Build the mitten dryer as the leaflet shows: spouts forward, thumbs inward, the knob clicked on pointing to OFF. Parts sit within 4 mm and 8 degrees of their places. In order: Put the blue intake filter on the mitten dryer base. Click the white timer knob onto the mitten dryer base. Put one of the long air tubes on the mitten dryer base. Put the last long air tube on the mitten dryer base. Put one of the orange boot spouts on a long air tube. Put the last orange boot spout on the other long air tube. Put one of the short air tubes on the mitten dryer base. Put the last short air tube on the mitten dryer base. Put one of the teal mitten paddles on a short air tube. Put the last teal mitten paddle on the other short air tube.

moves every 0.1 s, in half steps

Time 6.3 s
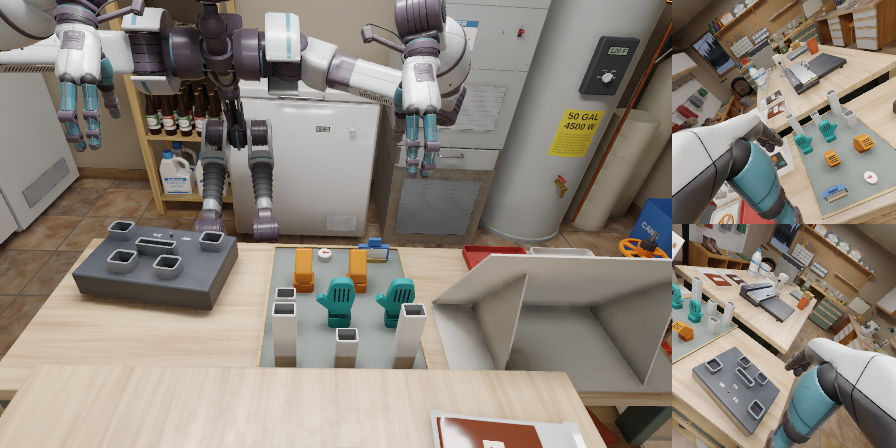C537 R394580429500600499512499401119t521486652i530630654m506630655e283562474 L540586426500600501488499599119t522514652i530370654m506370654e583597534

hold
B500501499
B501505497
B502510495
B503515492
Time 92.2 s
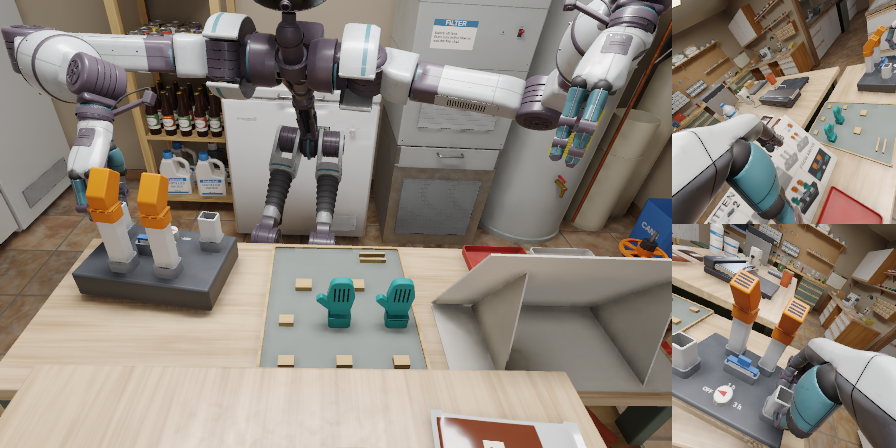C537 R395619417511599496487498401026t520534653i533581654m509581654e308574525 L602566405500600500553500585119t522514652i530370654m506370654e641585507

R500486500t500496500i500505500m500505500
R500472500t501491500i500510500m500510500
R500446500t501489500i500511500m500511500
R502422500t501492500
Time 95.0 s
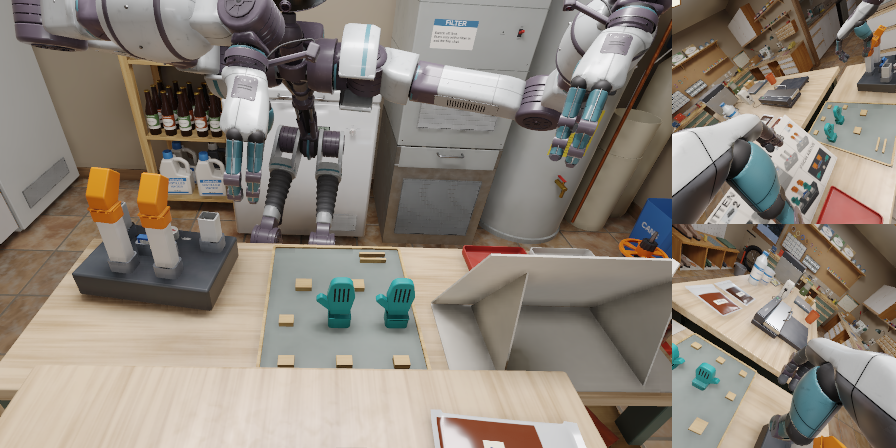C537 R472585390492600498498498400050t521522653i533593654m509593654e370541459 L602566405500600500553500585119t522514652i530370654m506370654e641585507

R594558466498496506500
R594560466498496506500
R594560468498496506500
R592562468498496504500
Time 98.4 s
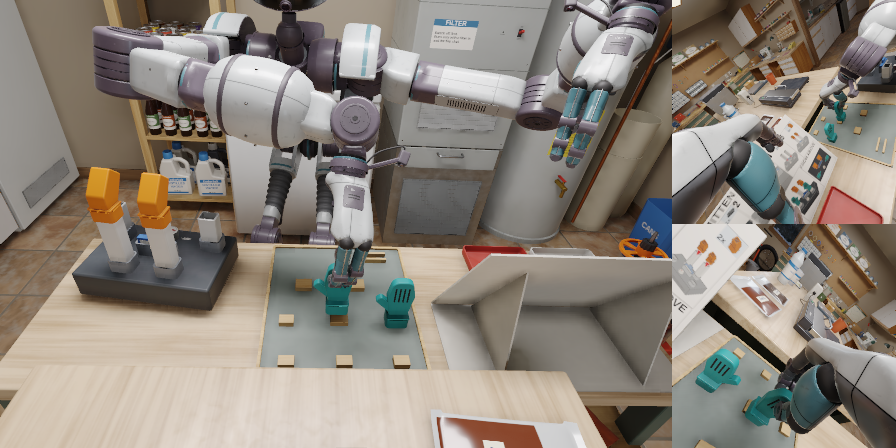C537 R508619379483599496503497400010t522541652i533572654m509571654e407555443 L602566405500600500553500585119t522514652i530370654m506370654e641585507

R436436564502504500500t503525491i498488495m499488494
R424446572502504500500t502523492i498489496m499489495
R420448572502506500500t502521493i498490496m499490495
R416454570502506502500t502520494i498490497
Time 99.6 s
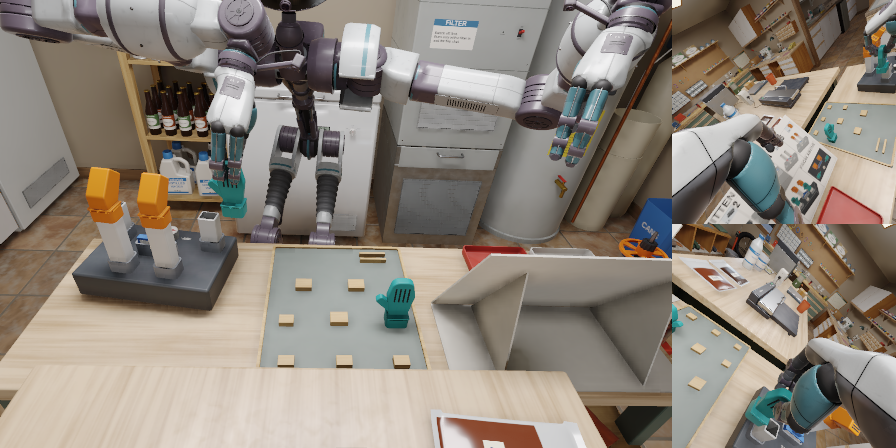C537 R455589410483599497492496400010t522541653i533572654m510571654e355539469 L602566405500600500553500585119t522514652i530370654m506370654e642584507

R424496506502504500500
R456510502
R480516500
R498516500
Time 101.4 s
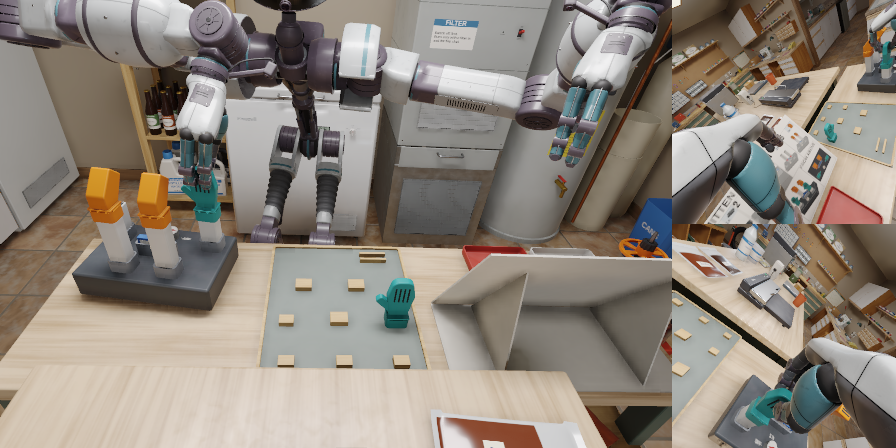C537 R444594411483598498491496401010t522541653i533572654m510571654e346544474 L602566405500600500553500585119t522514652i530370654m506370654e641585507

R500520500
R502520500
R500518500
R500512500
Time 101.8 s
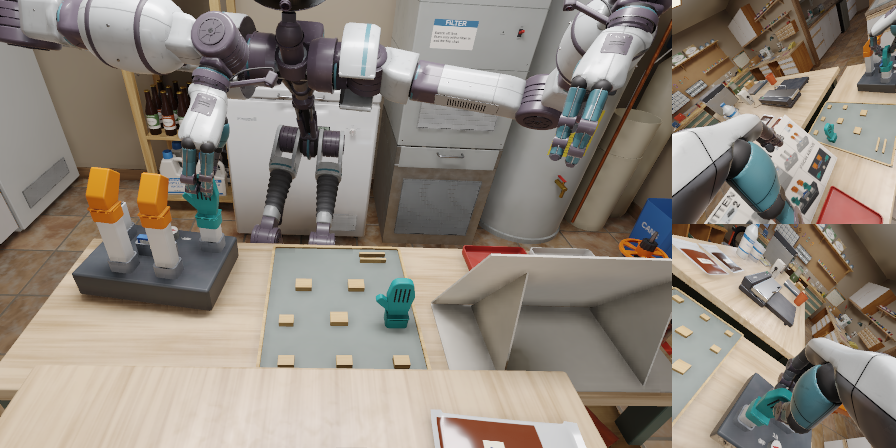C537 R444598411483598497491496401010t522541653i533572654m510571654e346545474 L602566405500600500553500585119t522514652i530370654m506370654e642584507

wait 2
R500504500t501515496i499493498m499493497
Rt500505499i500498499m500498499
Rt500499500i500501500m500501500
R500502500
Rt500499500i500501500m500501500
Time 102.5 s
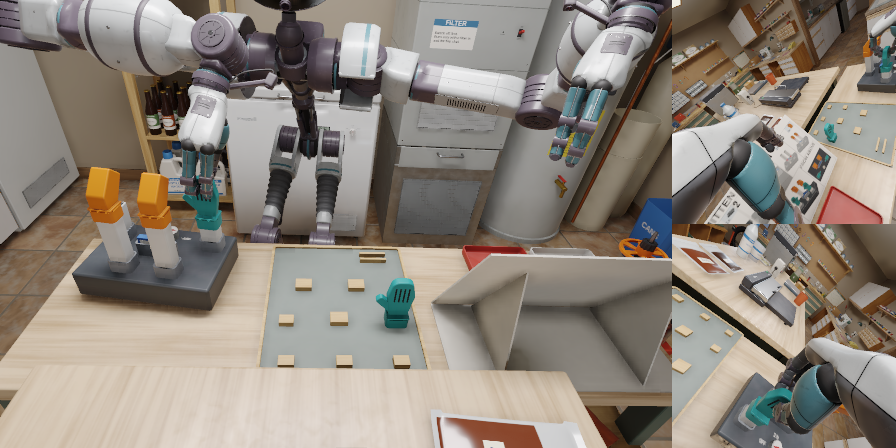C537 R444599411483598497491496401014t522539653i534573655m510573654e346545474 L602566405500600500553500585119t522514652i530370654m506370654e642584507

R500498500i500501500
R500486500t500497500i500503500m500503500
R502472500t500493500i500508500m500509500
R514452496t500490500i500511500m500512500
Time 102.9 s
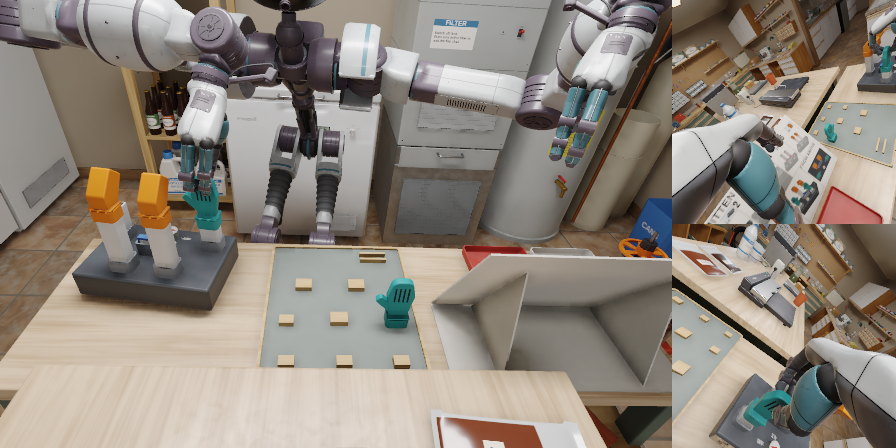C537 R444595411483598498491496401024t522534653i534579655m510579654e346544474 L602566405500600500553500585119t522514652i530370654m506370654e642584507

R532442488t500489500i500512500m500513500
R564456476500498502500t500489500i500512500m500511500
R592484466500496504500m499508500e588474444
R608508460500496504500t500497500e600482436
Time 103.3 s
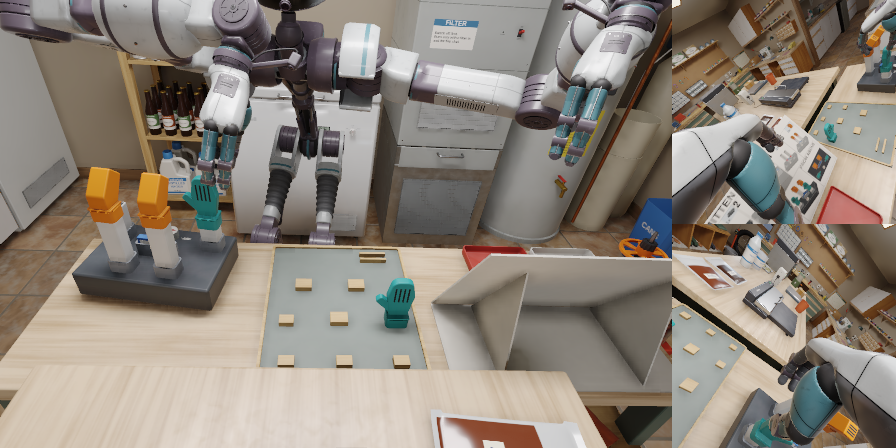C537 R458588406481598498493496400049t521522653i534592655m509592654e357539468 L602566405500600500553500585119t522514652i530370654m506370654e641584507

R610518458500496504500e604490438
R608524460500496502500e602500442
R608526462500496502500e600504448
R608526462498496502500
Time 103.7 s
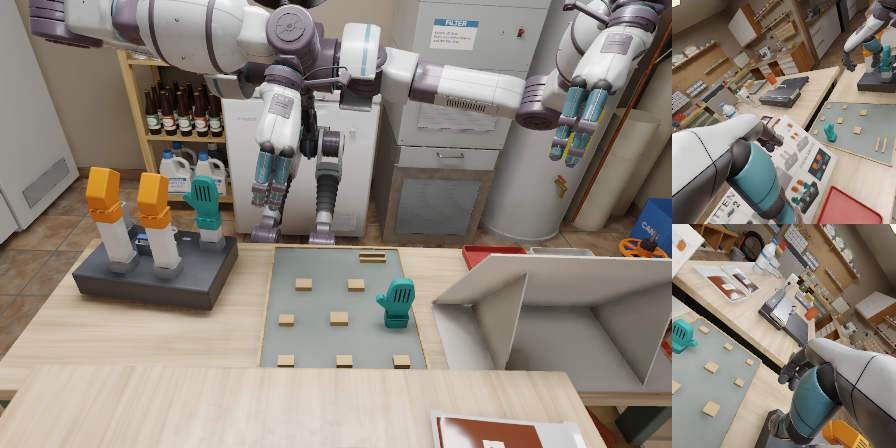C537 R480593398479598498495497400050t521523653i534593655m509593655e378538456 L602566405500600500553500585119t522514652i530370654m506370654e641585507

R608528462498496502500
R608528460498496502500
R606528460498496502500
R606528460498494502500
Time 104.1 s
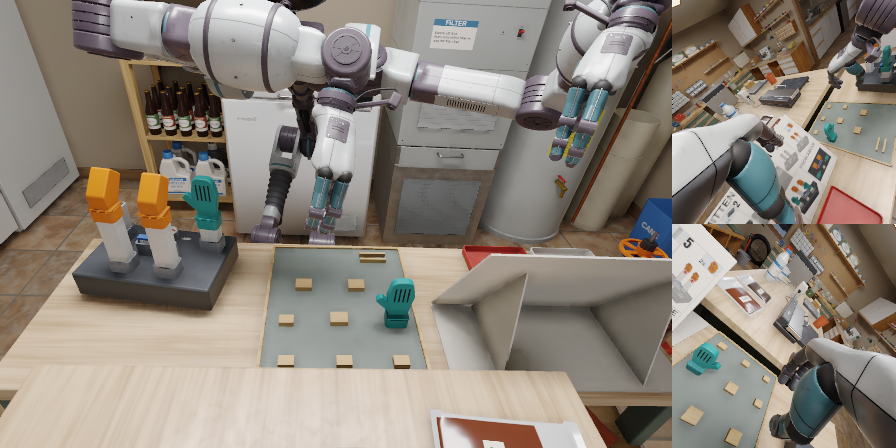C537 R502598390477597498497497400050t521523653i534593655m509593655e401540448 L602566405500600500553500585119t522514652i530370654m506370654e641585507

R608530462
R608530462498496500500
R606534462498496502500e608556478
R602538462498494502500e604562482
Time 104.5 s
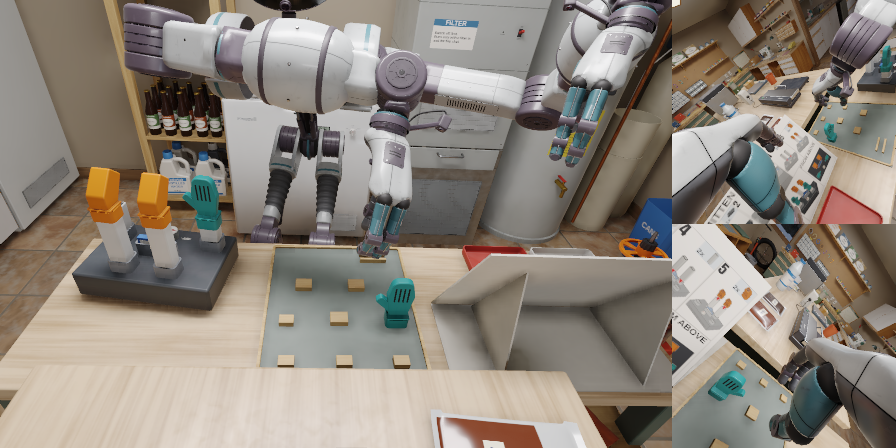C537 R523604383475597498500498400050t521523653i534593655m509593655e423546444 L602566405500600500553500585119t522514652i530370654m506370654e641585507

R596544464e600554490
R576544470496496500500
R556546480
R530538488498498500500e532534498
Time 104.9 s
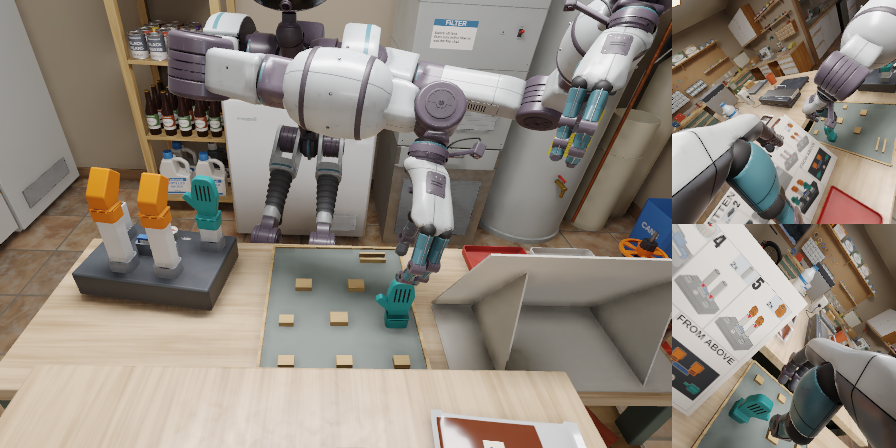C537 R538613377474597497503498400050t521523653i534593655m509593655e441555443 L602566405500600500553500585119t522514652i530370654m506370654e641585507

R510528496e508530496
R498516498e494530494
Re492522496
Le500502500
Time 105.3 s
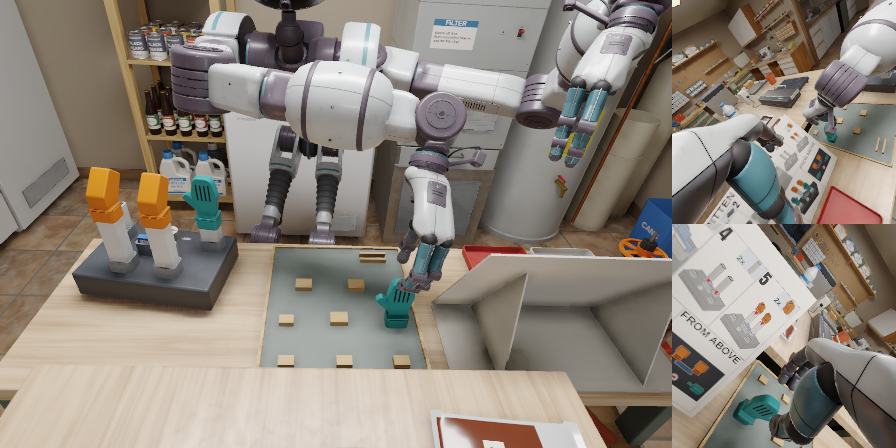C537 R538616377475597497503497400050t521523653i534593655m509593655e442561442 L602566405500600500553500585119t522514652i530370654m506370654e642584507

hold
hold
hold
hold
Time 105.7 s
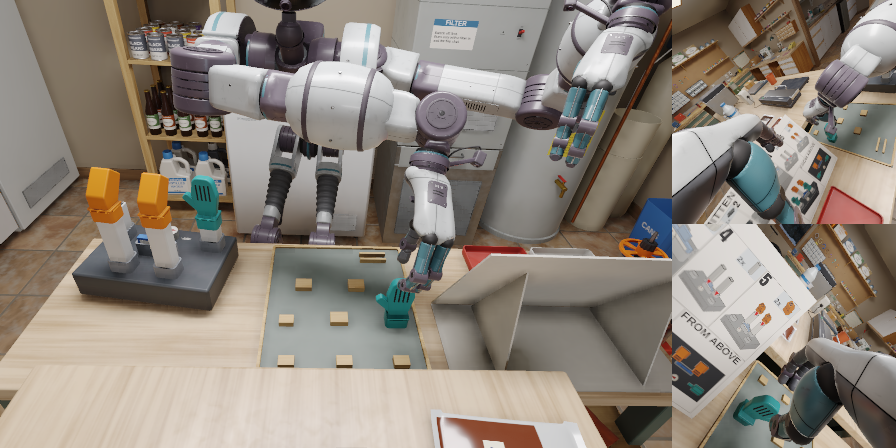C537 R538616377475597497503497400050t521523653i534593655m509593655e442562442 L602566405500600500553500585119t522514652i530370654m506370654e642584507

R500532500t500504500i500497500m500496500
R500560502t500508500i500493500m500493500
R500564500t500511500i500490500m500490500
R500542498498500500500t500511500i500489500m500490500
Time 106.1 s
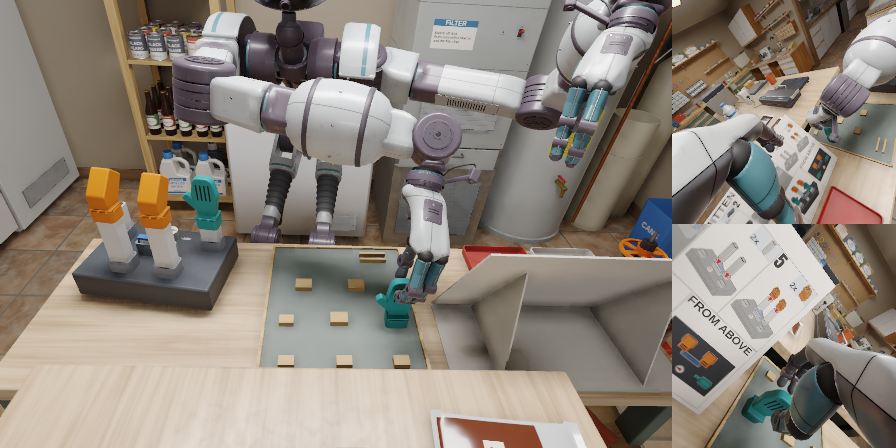C537 R538626377475597497503497400033t522531653i534585655m509585655e442566441 L602566405500600500553500585119t522514652i530370654m506370654e642584507

R500520500t500510500i500489500m500489500
Rt500509500i500489500m500489500
Rt500509500i500495500m500495500
Rt500502500i500495500m500495500
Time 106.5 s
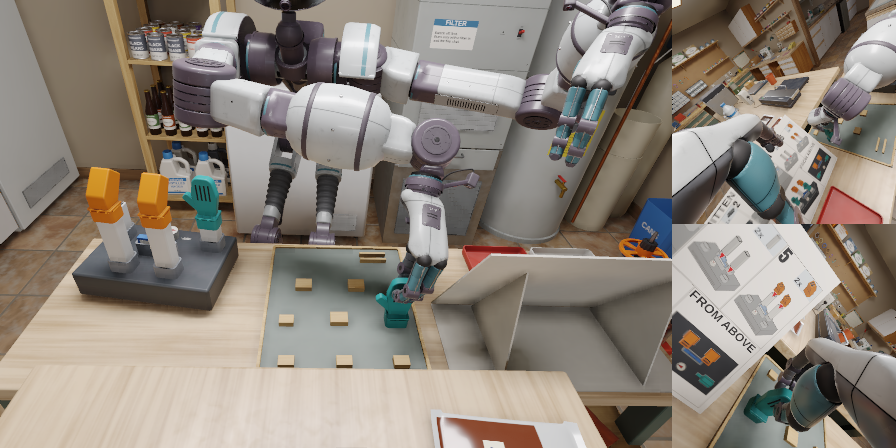C537 R538627377475597496503497400013t522541653i534575655m509575655e442567441 L602566405500600500553500585119t522514652i530370654m506370654e642584507

Rt500503499i499496499m500497499
Rt501514495i498490497m500491496
R500502500t503526490i498487495m499488494
Rt503524491i498488495
R500498500i498487496m499488495
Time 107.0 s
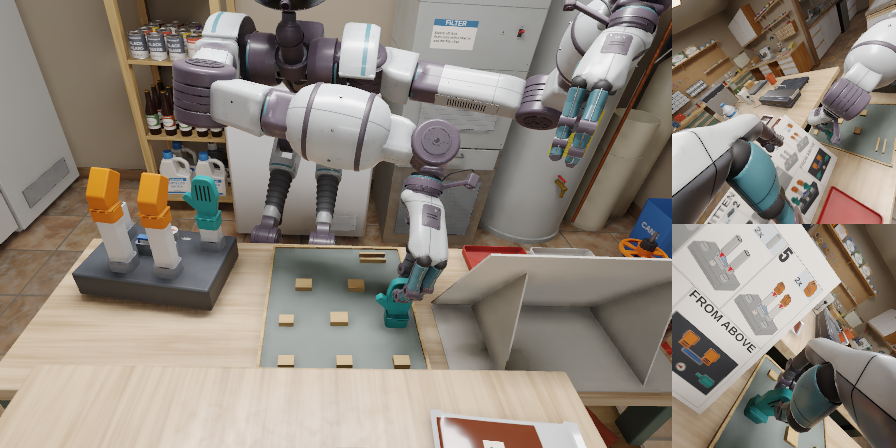C537 R538628377475597496503497400010t522542652i534572655m509573654e442567441 L602566405500600500553500585119t522514652i530370654m506370654e642584507

R500488500
R496472502t502522492
R484454516500510500500t502521493i498488496m499489495
R466442534500524500500t502520494i498489496
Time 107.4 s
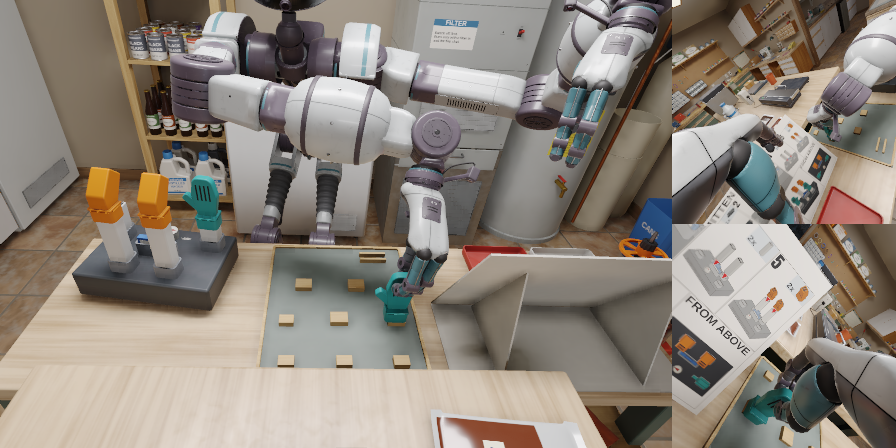C537 R537623378475597496501496400010t522542653i534572655m509573654e440564441 L602566405500600500553500585119t522514652i530370654m506370654e642584507

R448446554500540500500t502518494i498490496m499490496
R432454566502550500500t502517494i498491496m500491496
R426466572502554502500t502517495m500492497e470470502
R422470572502556502500i499492497e472454506 Le500500498
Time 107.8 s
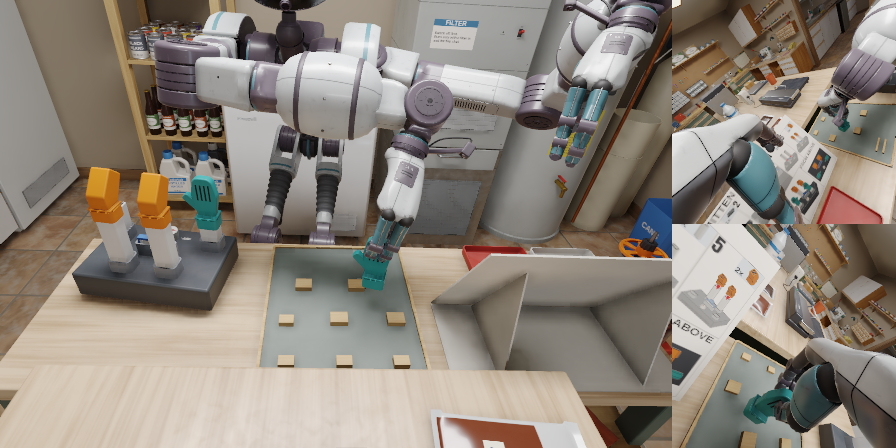C537 R525613391476597504470496405010t522541653i533572654m509572654e434558442 L602566405500600500553500585119t522514652i530370654m506370654e642584507

R420474570502556504500t502518494i499491497m499491496e474436512
R420476568504558504500t502519494i499490497e474436514
R418476566504558504500e474418522
R416480566504560502500e470410528
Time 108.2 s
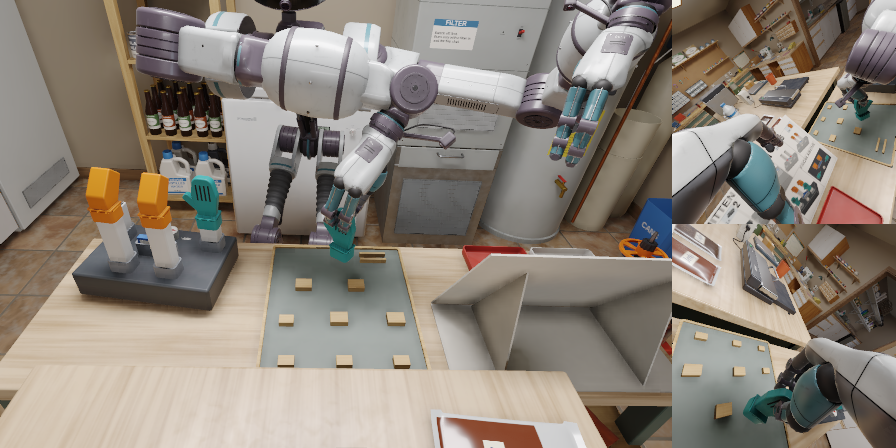C537 R509609405479597513436497423010t522541653i534572655m509572655e427545444 L602566405500600500553500585119t522514652i530370654m506370654e642584508

R414478560502560502500t501518495i498491497e468410532
R414478558502560502500e462422532
R412478554504560502500t501517495m500492496e458432532
R412478550504560502500t502516495i498492497e452442530
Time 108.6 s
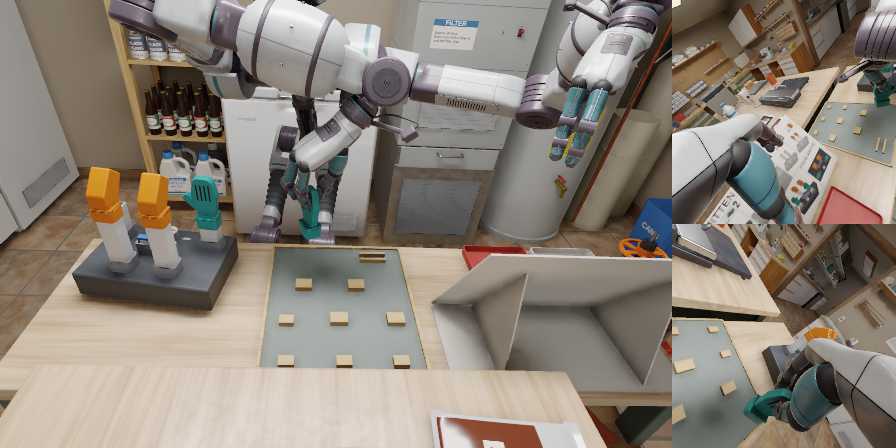C537 R492605417486597520411497455010t522541653i534572655m509572655e419529451 L602566405500600500553500585119t522514652i530370654m506370654e642584507

R410476542504560502500t501515495e444450530
R408478538504560502500e436462528
R406478534502562502500t501514495m499493497e428470528
R406480530502562502500t501516495e420482526
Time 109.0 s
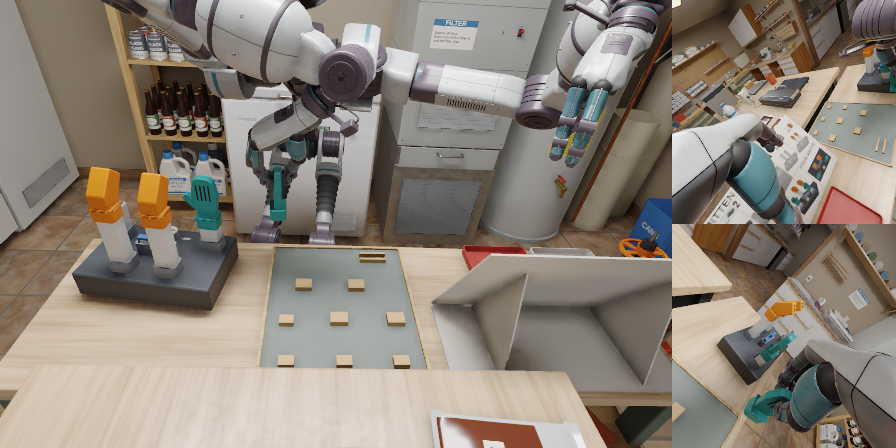C537 R474600425496597525400497495010t522541653i533572655m509572654e406520457 L602566405500600500553500585119t522514652i530370654m506370654e642584507

R406478524504560502500t502517495m499492497e416486528
R404480518504560500500t502519494i499491497m499491496e414490530
R402478512502560500500e412490536
R402478508502562502500e412494538
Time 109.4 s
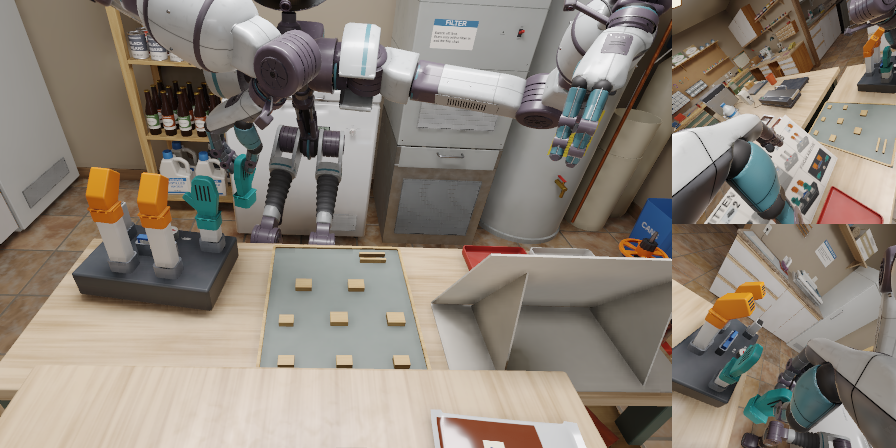C537 R456596429507597525407498536010t522541653i534572655m509572655e388517463 L602566405500600500553500585119t522514652i530370654m506370654e642584508

R402478502502562502500e414498540
R402480498502560500500
R402482492502560500500e408518540
R402480488502560500500e414518542
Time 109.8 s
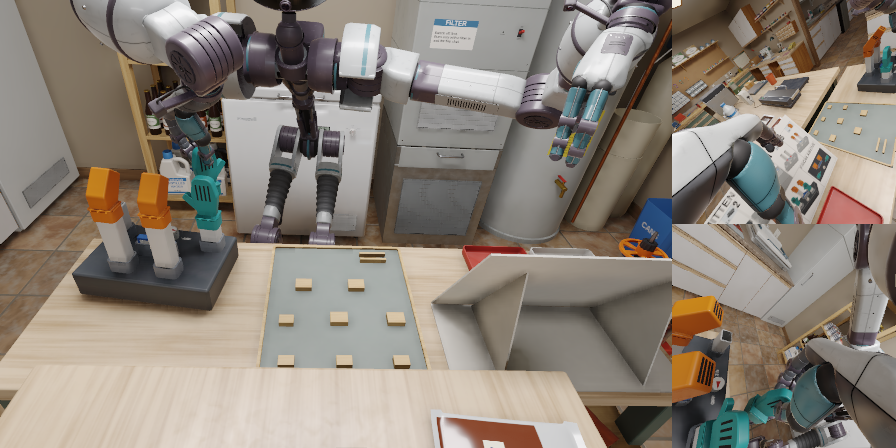C537 R437592429517597520430497571010t522541653i534572655m509572655e370518471 L602566405500600500553500585119t522514652i530370654m506370654e642584508

R402480484502560500500e424512544
R402480482502558500500e422524544
R404482480500558500500e420540538
R402488478500558502500e424542538
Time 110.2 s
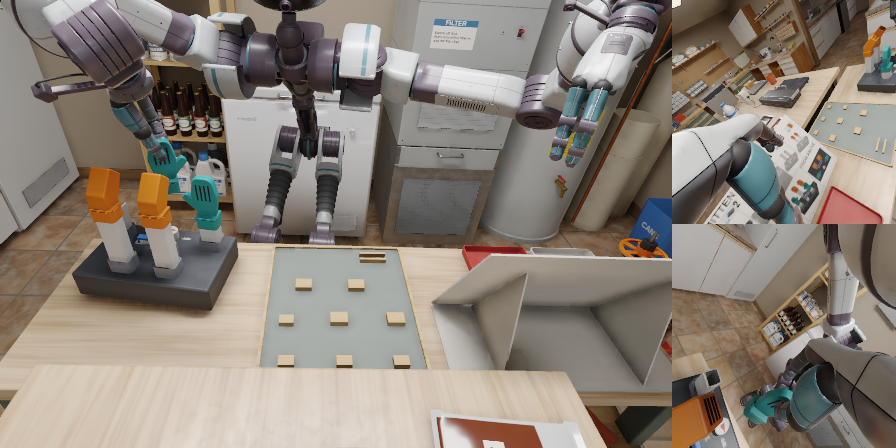C537 R418588425524596512465497593010t522541653i534572655m509572655e353523480 L602566405500600500553500585119t522514652i530370654m506370654e642584507

R404492474500558500500e434536538
R410498474500554500500e436546536
R424508478500546500500e444552528
R440516482500536500500
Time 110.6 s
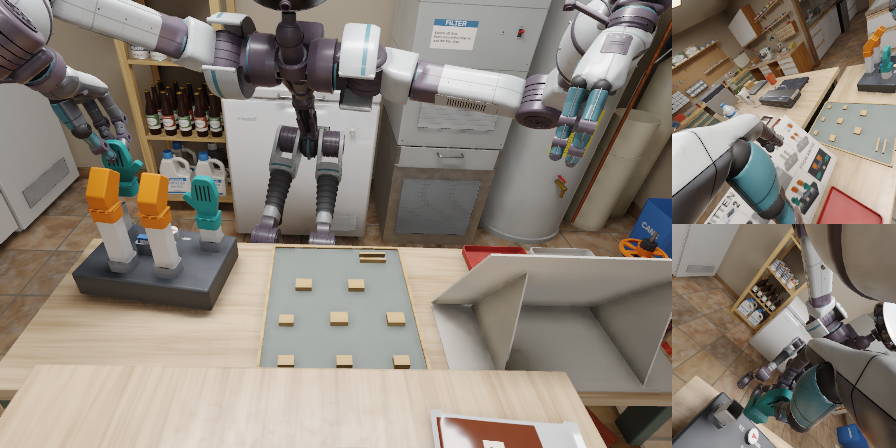C537 R399587419527596503502497600010t522541653i534572655m509572655e340532487 L602566405500600500553500585119t522514652i530370654m506370654e642584508

R464520490500522500500
R484518494500510500500
R498514500
R500510500
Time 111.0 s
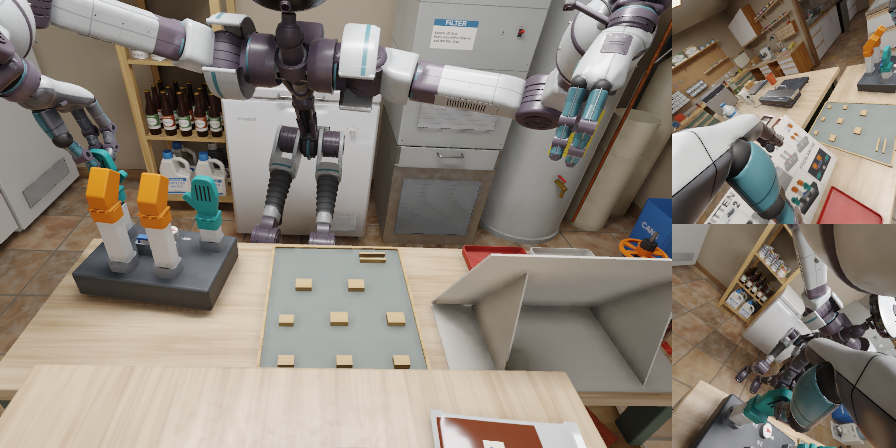C537 R395591418527596500512496599010t522541653i534572655m509572655e337536489 L602566405500600500553500585119t522514652i530370654m506370654e642584507

hold
R498502500
R500502500
hold
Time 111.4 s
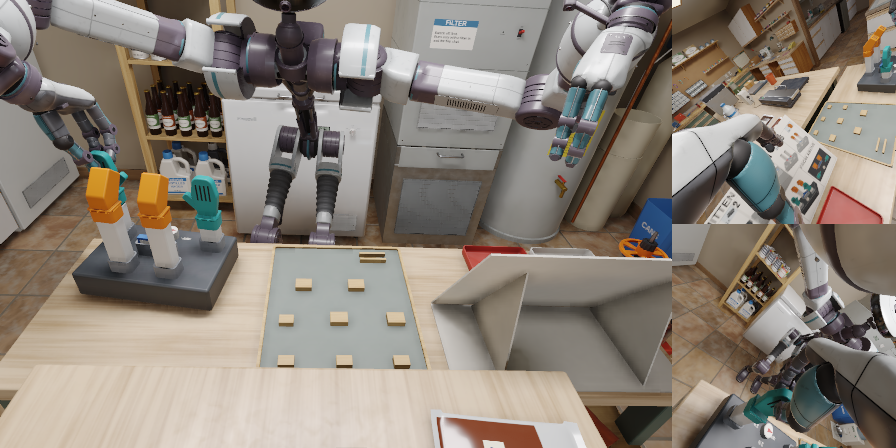C537 R394592418527596500512496599010t522541653i534572655m509572655e336536489 L602566405500600500553500585119t522514652i530370654m506370654e642584507

hold
hold
hold
R498504502498502500500
R498506502
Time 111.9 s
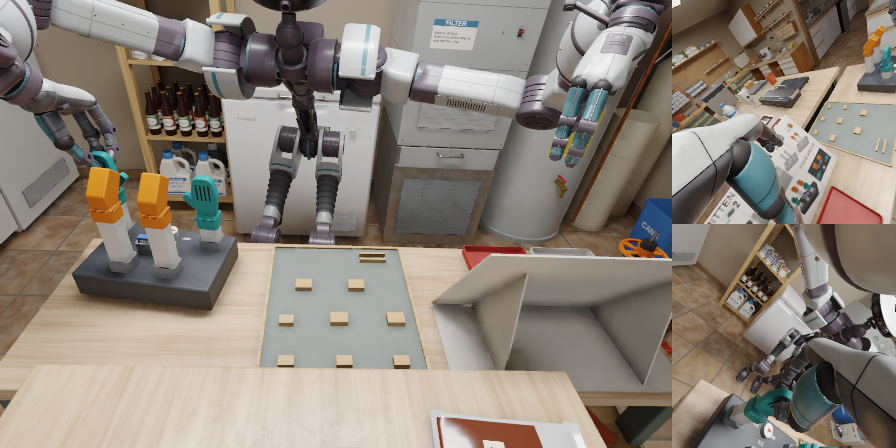C537 R395592418527596500512497599010t522541653i534572655m509572655e336536489 L602566405500600500553500585119t522514652i530370654m506370654e642584507

R498508502
R500510500
R500516500
R500520500
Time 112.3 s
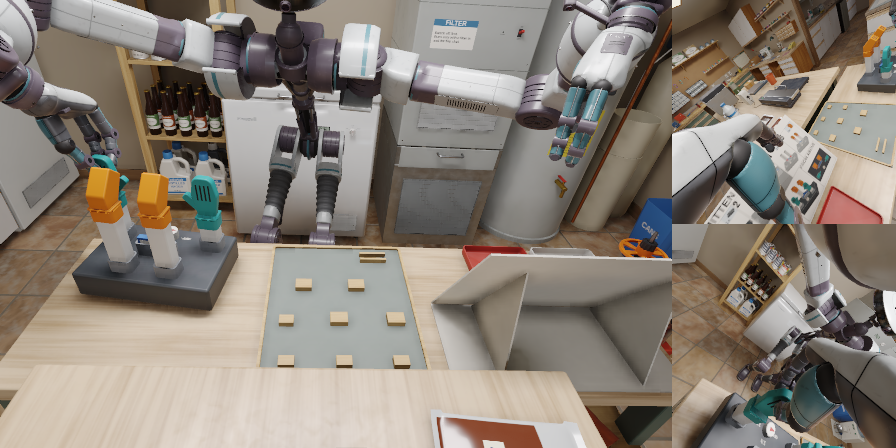C537 R394594418527596499513497599010t522541653i534572655m509572655e336537489 L602566405500600500553500585119t522514652i530370654m506370654e642584507

R500522500
R500520500
R500516500
R502510500
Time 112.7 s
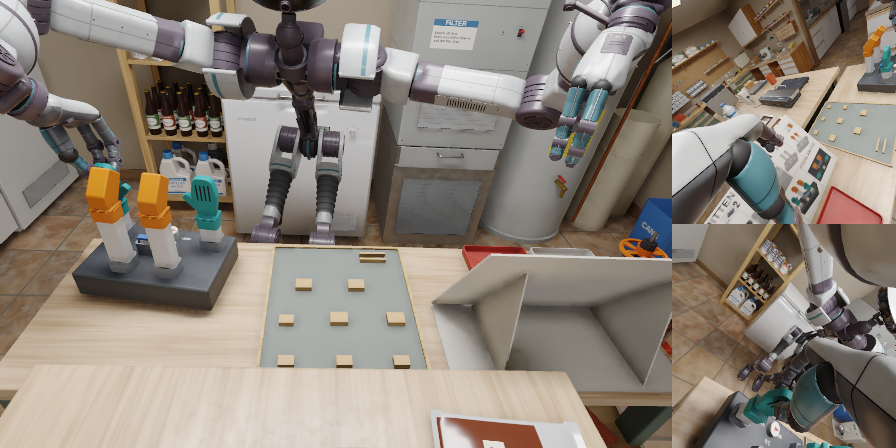C537 R394599418527596499513497599010t522541653i534572655m509572655e335539489 L602566405500600500553500585119t522514652i530370654m506370654e642584507

hold
R500502500
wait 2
Rt501509497i499495498m500496498
R500504500t501500500i500499500m500499500
Rt500499500i500501500m500501500
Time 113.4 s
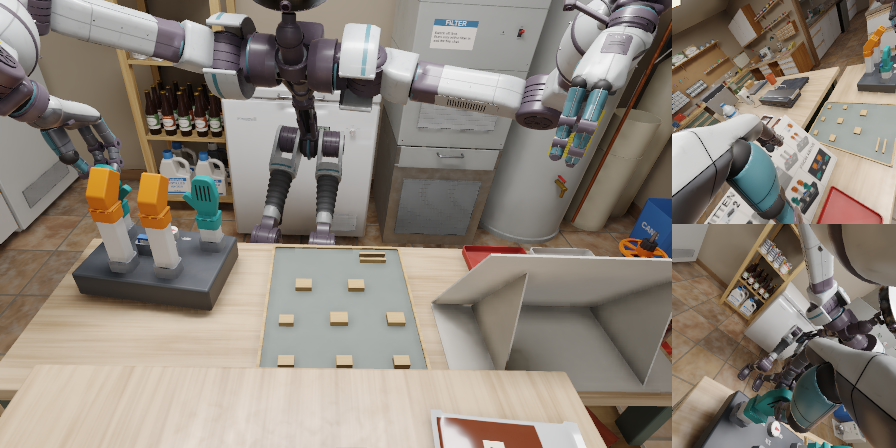C537 R394599418527596499513497599012t522540653i534572655m509573655e335539489 L602566405500600500553500585119t522514652i530370654m506370654e642584507

R500502500
R500500500t500500499i500501500m500501500
R500496500t500499500i500502500m500501500
R500486500t500496500i500506500m500506500
R500474500t500491501i500510500m500510500e506482502
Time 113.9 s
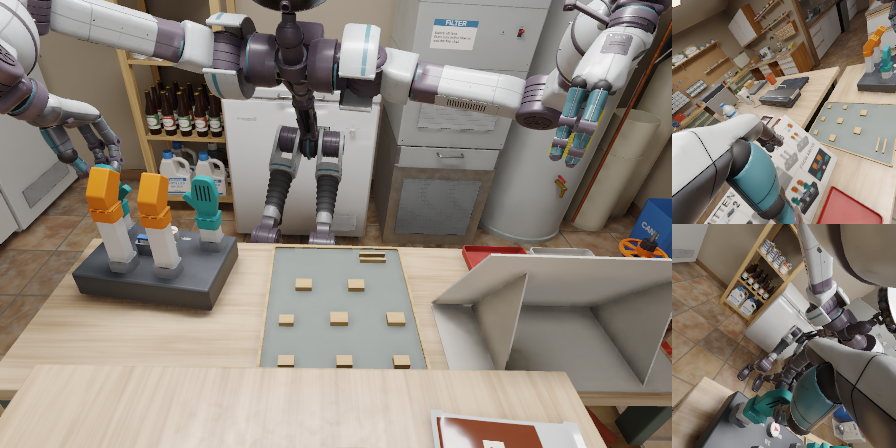C537 R394598418527596499513497599020t522537653i534577655m509577655e335539489 L602566405500600500553500585119t522514652i530370654m506370654e642584507

R500450500t500489500i500512500m500512500
R500428500t500489500i500511500m500512500
R492412500498500500500t500489500i500511500m500511500
R482402502496502498500t500489500i500511500m500511500e504466518
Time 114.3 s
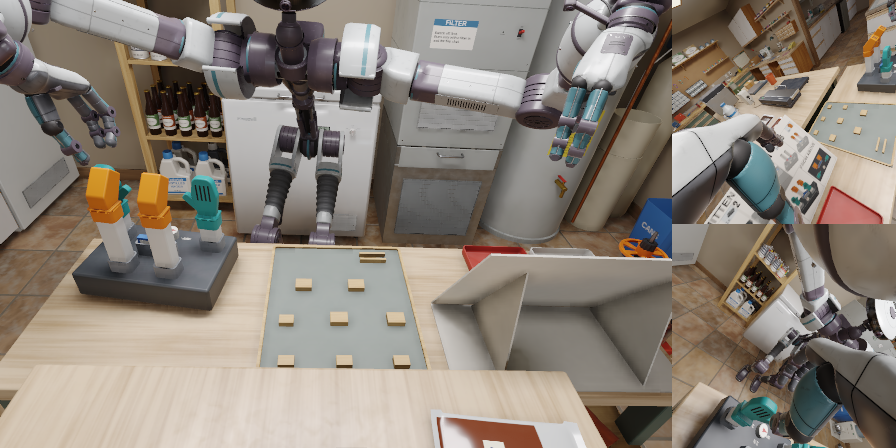C537 R393583418527596498513498599049t521523653i534592655m509592655e336534490 L602566405500600500553500585119t522514652i530370654m506370654e642584508

R458408506492506496500e488472536
R436422512488510494500t500497500e472484552
R416454516484514492500e450518560
R408480516482514492500e440544562
